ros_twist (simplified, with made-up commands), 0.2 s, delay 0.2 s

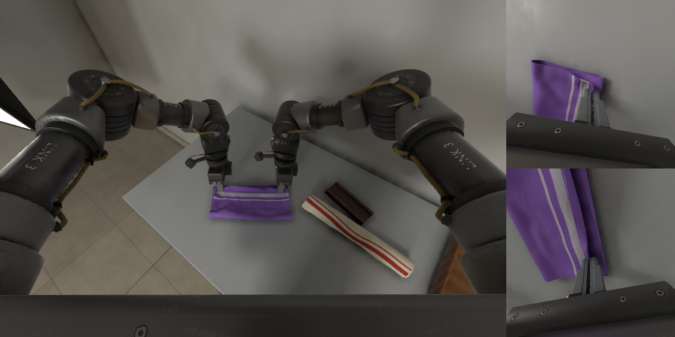R 504 -100 23, -20 1 -98, 98 -2 -20, 2. L 508 115 23, -21 0 -98, 98 -2 -21, 2. Base. Head 0 54. Camera 124 0 672, 59 0 -81, 0 -100 0

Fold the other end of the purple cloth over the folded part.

right_twist: {linear: {x: 0.054, y: 0.000, z: 0.005}, angular: {x: 0.00, y: -0.09, z: 0.00}}
right_gripper: {position: 0.019}
left_twist: {linear: {x: 0.051, y: 0.000, z: 0.008}, angular: {x: 0.00, y: -0.10, z: 0.00}}
left_gripper: {position: 0.020}
cmd_vel: {linear: {x: 0.000, y: 0.000}, angular: {z: 0.00}}
head: {pan: 0.00, tilt: 0.00}
